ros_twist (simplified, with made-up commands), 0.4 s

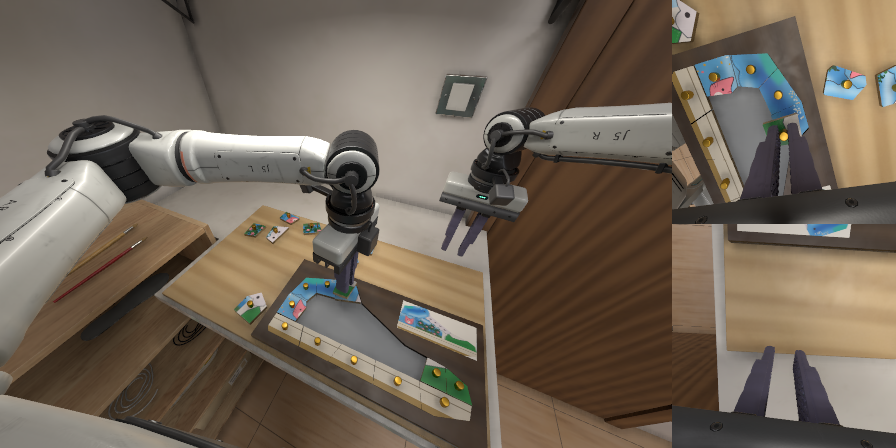R 556 -158 80, -1 1 -100, 27 96 0, 24. L 405 65 77, 1 1 -100, 95 -31 0, 11. Base. Camera 152 20 462, 72 18 -67, 24 -97 0

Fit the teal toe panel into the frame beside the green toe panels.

right_twist: {linear: {x: 0.020, y: -0.020, z: 0.032}, angular: {x: 0.00, y: 0.00, z: 0.00}}
right_gripper: {position: 0.024}
left_twist: {linear: {x: -0.154, y: -0.209, z: -0.001}, angular: {x: 0.00, y: -0.01, z: -0.02}}
left_gripper: {position: 0.000}
cmd_vel: {linear: {x: 0.000, y: 0.000}, angular: {z: 0.000}}
